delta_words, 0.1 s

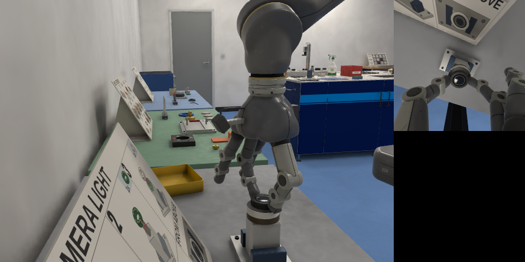R 113 245 541, 0 100 0, -44 0 90, 36, tips 0 -31 175, 30 106 171, 0 29 178, -30 106 171. Base. Camera 376, -1 23 97, 100 2 0

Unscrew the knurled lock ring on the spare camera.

R left 1 up 1 near 1 ccw 25 close 15t500518494i500493503m500471489r500492505 B500500500
